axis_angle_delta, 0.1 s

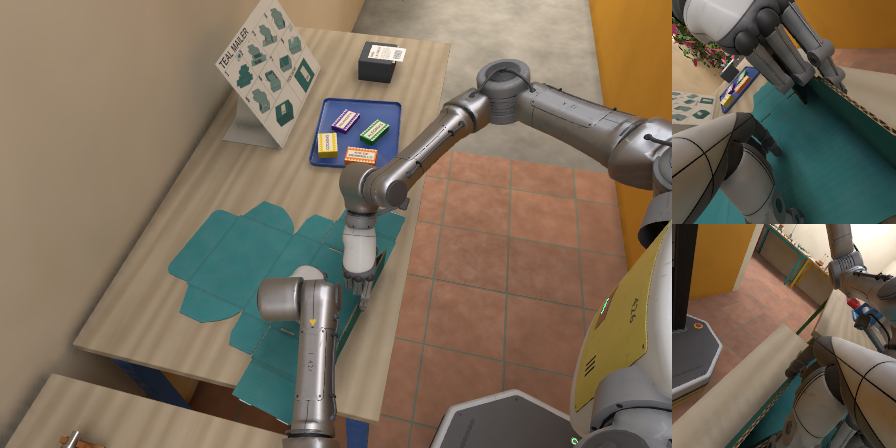R 531 -35 64, 0 0 -100, -40 91 0, 60, tips 10 -1 134, 16 102 135, 7 47 80, -11 43 71. L 624 43 17, 12 2 -99, -14 99 0, 49, tips 11 -7 133, 13 -98 134, 7 -47 79, -11 -43 70. Base. Camera 283 445 957, 34 -52 -78, -86 -52 -3

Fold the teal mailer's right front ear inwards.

right position: 0.1 0.0 0.5; rotation: 0.65 -0.05 -0.76 0.4; gripper: 5.9; thumb: 0.0 0.1 -0.1; index: -0.1 0.1 -0.1; middle: 0.0 0.0 -0.1
left position: -0.4 0.2 -1.6; rotation: 0.09 0.99 -0.07 1.1; gripper: 4.8; thumb: 0.0 0.0 0.0; index: 0.3 0.3 0.1; middle: 0.0 0.0 0.0; ring: 0.0 0.0 0.0
base: 0.0 0.0 0.0
